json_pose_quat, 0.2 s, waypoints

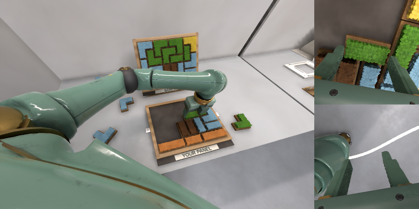R 258 -458 140, 0 0 -100, 0 -100 0, 50. L 464 -10 44, 3 3 -100, 63 -77 0, 72. Base. Head 26 54. Camera 151 31 486, 52 25 -81, 43 -90 0
{"right": {"position": [0.258, -0.458, 0.140], "rotation": [0.001, 1.000, 0.000, 0.001], "gripper": 0.050}, "left": {"position": [0.464, -0.010, 0.044], "rotation": [0.009, -0.941, -0.336, -0.021], "gripper": 0.072}, "base": [0.000, 0.000, 0.000], "head": [0.449, 0.950]}

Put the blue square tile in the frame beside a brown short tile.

{"right": {"position": [0.290, -0.432, 0.130], "rotation": [0.001, 0.999, 0.036, 0.000]}, "left": {"position": [0.462, -0.005, 0.059], "rotation": [0.009, -0.942, -0.336, -0.020]}}
